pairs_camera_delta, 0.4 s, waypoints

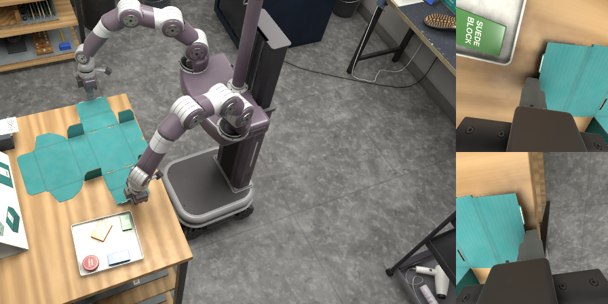R -597 -233 2020, -10 71 69, -47 -65 60, 0. L -353 180 1768, -26 45 86, -42 -85 32, 0. Base. Camera 2400, 13 -57 -81

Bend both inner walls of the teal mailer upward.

R: position x=+24 y=-1 z=-51 rotation rx=-4.7 ry=-1.6 rz=+1.7 | L: position x=-8 y=-52 z=-20 rotation rx=+0.8 ry=-5.0 rz=+2.6 grip=+1 | base forward=+0 left=+0 turn_left=+0.0
